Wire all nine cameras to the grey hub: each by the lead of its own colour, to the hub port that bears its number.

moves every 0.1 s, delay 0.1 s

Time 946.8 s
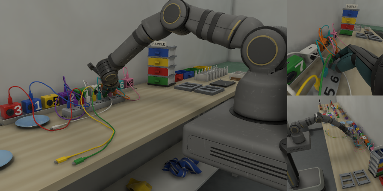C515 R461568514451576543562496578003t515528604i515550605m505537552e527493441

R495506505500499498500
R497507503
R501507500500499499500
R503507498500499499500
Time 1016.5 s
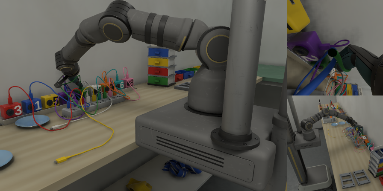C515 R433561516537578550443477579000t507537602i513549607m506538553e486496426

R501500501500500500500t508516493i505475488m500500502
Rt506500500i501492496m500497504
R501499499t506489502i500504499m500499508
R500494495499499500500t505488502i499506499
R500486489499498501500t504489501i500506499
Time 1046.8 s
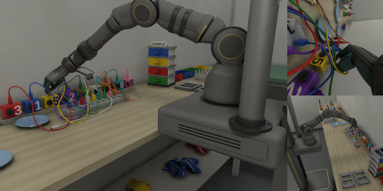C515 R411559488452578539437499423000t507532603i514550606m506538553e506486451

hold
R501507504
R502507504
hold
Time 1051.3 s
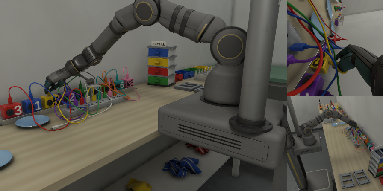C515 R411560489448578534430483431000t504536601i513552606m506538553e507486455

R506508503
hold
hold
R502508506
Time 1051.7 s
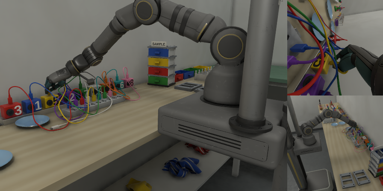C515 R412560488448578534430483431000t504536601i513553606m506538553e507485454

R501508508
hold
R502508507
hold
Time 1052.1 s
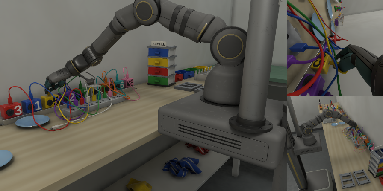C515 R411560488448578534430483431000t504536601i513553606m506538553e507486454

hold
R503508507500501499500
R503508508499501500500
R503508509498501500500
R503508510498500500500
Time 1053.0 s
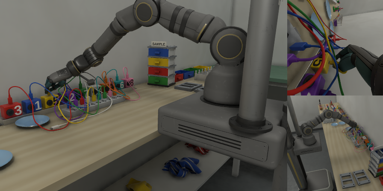C515 R411560489446578532430480431000t504537601i513554607m506538553e507487456

hold
R506508505
R503508508
R501508509
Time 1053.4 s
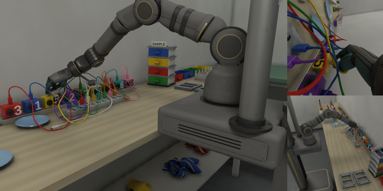C515 R412561489446578532430480431000t504538601i513554607m506538553e508486456

R500508510
R501508509
R503508507
R505508505
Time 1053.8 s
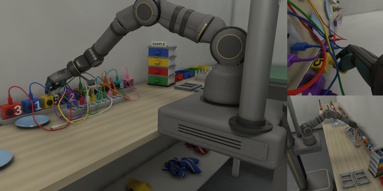C515 R411561489446578532430480431000t504538601i513554607m506538553e507486456

hold
R504508506
hold
hold
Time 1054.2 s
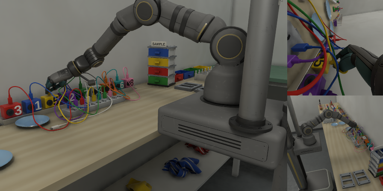C515 R412561489446578532430480431000t504538601i513554607m506538553e508486456

R502509509
R501509510t512524488i508463480
hold
hold
R505509506
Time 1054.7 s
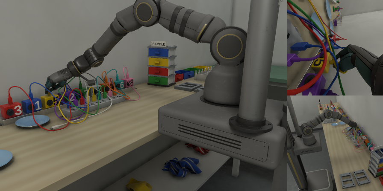C515 R411561489446578532430480431000t504538601i513555607m506538553e507487456

R508509503t512523487i508461479
R508509503
hold
R502509508
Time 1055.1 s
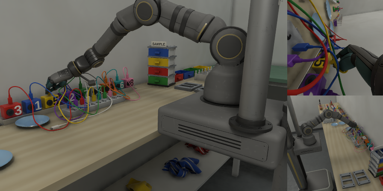C515 R412561489446578532430480431000t504539601i513555607m506538553e508486456

R499508510
R498508510
R500508509
R504507506
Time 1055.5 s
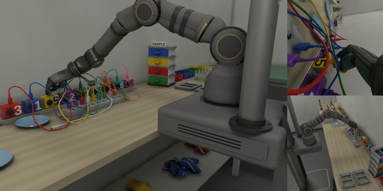C515 R412561489446578532430480431000t504539600i513555607m506538553e507487456

R507508503
hold
hold
R503507507
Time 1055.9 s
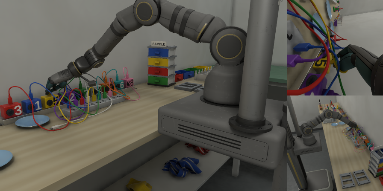C515 R412561489446578532430480431000t504539600i513556607m506538553e508486456

R501507508
hold
hold
hold
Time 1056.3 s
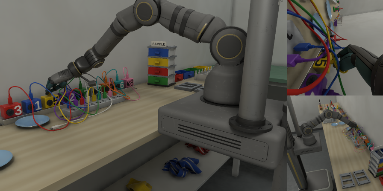C515 R412561489446578532430480431000t504539600i513556607m506538553e507486456

hold
Rt511521489i507461480
R503507508
Rt511520490i507462481
R504507507
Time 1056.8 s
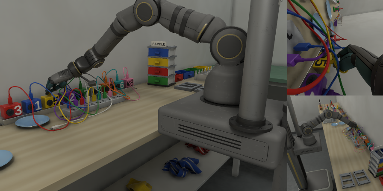C515 R412561489446578532430480431000t505539601i513556607m506538553e507486456

Ri507463482
R504507507t511520490i507463482
Rt510520490
R503506507
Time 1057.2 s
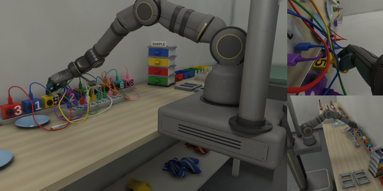C515 R412561489446578532430480431000t505538601i512556607m506538553e508486456

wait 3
R502503504500501499500t509517492i506466485
R501500502500500500500t508505498i503478492m500499504
R501500501t508491502i501493497m500497505
R502499501t507487503i501499498m500499505
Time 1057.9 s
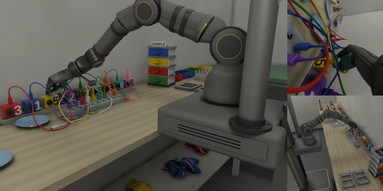C515 R412561489446578532430480431000t506537602i512556607m506537554e508486456

R506495500499501499500t506487502
R510488497497502499500t503489502m500500502
R517477493492506499500t502492501i500496499m500500502
R523468489487510498500
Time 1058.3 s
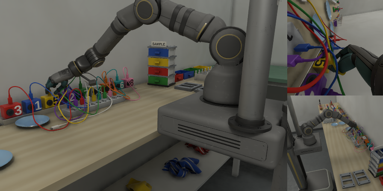C515 R414560488447579531430479432011t514522605i513557606m506536559e509482455

R529461486480515497500t500498500m500500502
R533460484475519496500i500500501
R538463484471521495500t499503500
R542469484469522495500t499504500m499501501
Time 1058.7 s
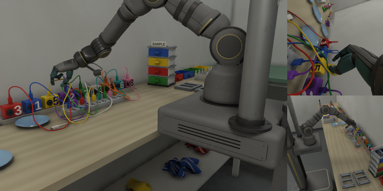C515 R421550485452585524421471446013t514520605i513554605m506536561e515472452

R546478485468523495500
R549487485467524495500i500500499m500501501
R552496486467524494500
R554503488467523494500
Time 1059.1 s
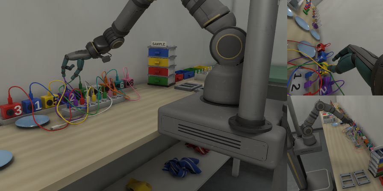C515 R435542479461592505410463478009t513524605i513554606m505537562e525460449

R554509492467523494500
R553513496468523495500
R549519504468524495500
R544524511468523494500
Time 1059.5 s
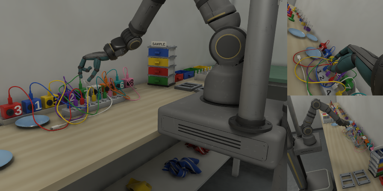C515 R451544475465592482407467514010t513524605i513555605m506537562e534455447

R536531521468523494500
R528536529468523494500
R520541531471521495500
R514543529475518496500
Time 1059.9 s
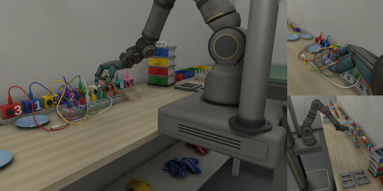C515 R463552479463584461413483546010t513524605i513555605m506537562e534456452

R509543522482513497500
R506539515488509498500
R503530508
R501521504
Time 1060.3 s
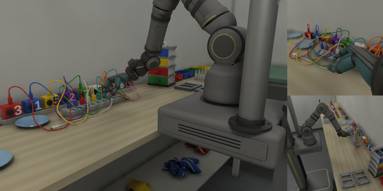C515 R467565487458575449421499562010t513524605i513555605m506537562e528465461

hold
hold
hold
hold
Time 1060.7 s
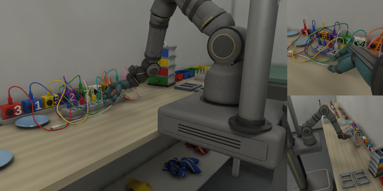C515 R467570487458574448423500563010t513524605i513555605m506537562e526468464

R498503501500498500500t499502500i500499501
R496507502500496500500t499505499i500498500
R493512503500492500500t500501500i500499500
R491516503500490500500i500499500
R491518503500490500500t500499500
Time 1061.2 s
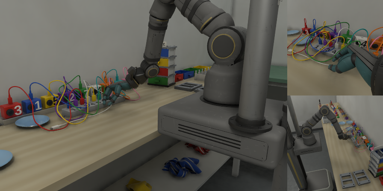C515 R466572488460574447420500561006t513527604i513553605m506537562e525470465

R493518502500492500500
R496514501
R498510501
hold
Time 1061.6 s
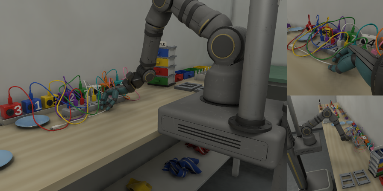C515 R464577488465574443415500553007t513526604i513553606m506537562e522476469

hold
hold
hold
Rt499505500i500495500
hold
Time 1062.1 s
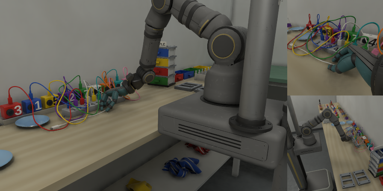C515 R464578488465574443415500552007t514525605i513552606m506537562e521477469

Rt499505500i500494500
Rt499505500i501492499
Rt499505500i501492499
Rt499505500
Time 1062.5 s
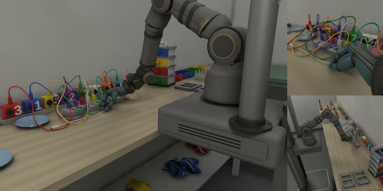C515 R463578489465574443415499552000t514531605i514547606m506536562e521477469

Rt498506500i500494499
Rt498506499i501494498
Rt498507499
Rt498507497i501495498
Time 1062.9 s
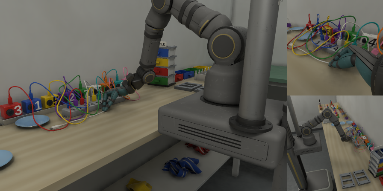C515 R464578489465574443415500552000t515534606i514543605m506537562e521477469

Rt498511496i501490497m500500498
Rt499515494i502487495m500500497
hold
Rm500500497
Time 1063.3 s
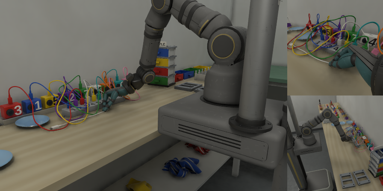C515 R464578488465574443415500552000t516535605i514542605m506537560e521477469

Rt498515494i502487494
Rm500500497
hold
Rm500500497
Ri499486494
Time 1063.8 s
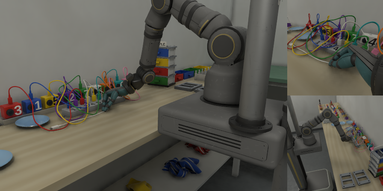C515 R464578489465574443415500552000t516535605i518542605m506537556e521477469

Rm500500498
Rm500501498
R502502499
R505502499500501500500
R512502497500503500500e500497497
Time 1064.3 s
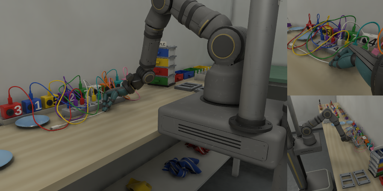C515 R464578488465574443415500552000t516536605i514542605m506538553e521477469

R520502495500504499500e502493497
R528502492500505499500
R533502491500506499500
R537502491500507500500
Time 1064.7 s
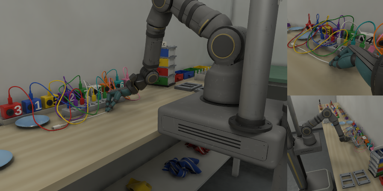C515 R468578487463574444416500555000t516536605i514543605m506538553e522476468

R540502492500508499500
R541502494500508499500
R541502495500508499500
R541502498500508499500
